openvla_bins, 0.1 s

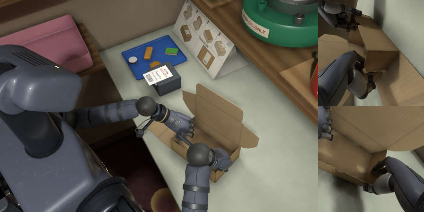R 187 220 1094, -1 69 72, 78 -45 44, 20, tips 15 28 127, 14 81 125, 6 46 64, -10 43 56, -21 42 51. L 116 96 1240, 49 16 86, -72 -49 50, 0, tips 16 -37 106, 19 -49 108, 7 -45 62, -10 -43 56, -22 -41 51. Base. Camera 1064, -10 -62 -78

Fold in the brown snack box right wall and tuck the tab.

129 129 127 129 131 131 65 128 126 127 128 128 128 128 128 128 128 128 128 128 128 128 128 128 128 128 128 128 0 128 128 128 128 128 128 128 128 128 128 128 128 128 128 128 128 128 128
